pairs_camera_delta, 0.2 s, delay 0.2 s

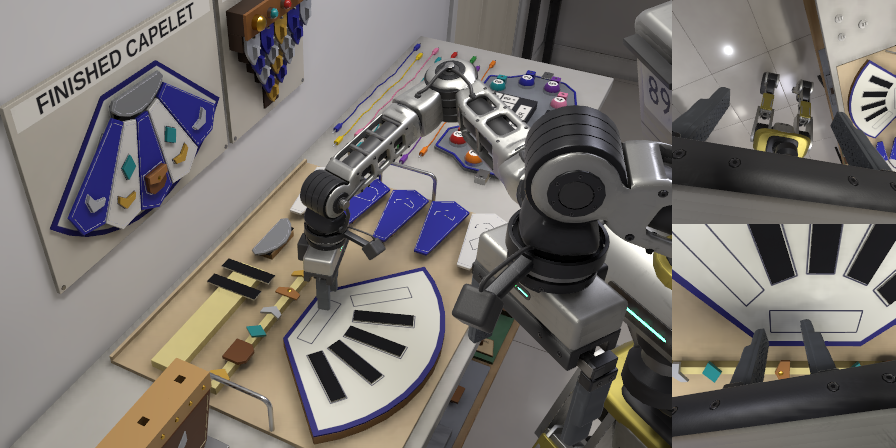R -14 117 1316, 1 78 63, -25 61 -75, 36. L 156 123 642, 0 78 63, -48 -55 68, 110. Base. Camera 1800, 0 -78 -63

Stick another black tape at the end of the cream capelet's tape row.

R: position x=-112 y=-22 z=+28 rotation rx=-0.2 ry=+6.5 rz=+5.9 | L: position x=+0 y=+0 z=+0
